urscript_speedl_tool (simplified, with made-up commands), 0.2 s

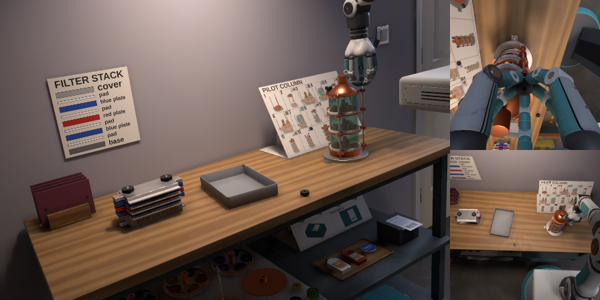R 453 248 1497, 3 100 -1, -29 0 -96, 20, tips 0 -18 145, 16 -6 145, 10 14 145, -11 14 145, -17 -6 145. Base. Camera 515, -3 28 96, 99 12 0

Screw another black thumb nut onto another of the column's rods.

speedl(in_tool([0.000, 0.000, 0.000, 0.00, 0.00, 0.00]), a=5)
rq_move(247)
set_thumb([0.000, 0.000, 0.000])
set_index([0.000, 0.000, 0.000])
set_middle([0.006, -0.001, 0.005])
set_ring([0.000, 0.000, 0.000])
set_little([0.000, 0.000, 0.000])
set_base([0.000, 0.000, 0.00])
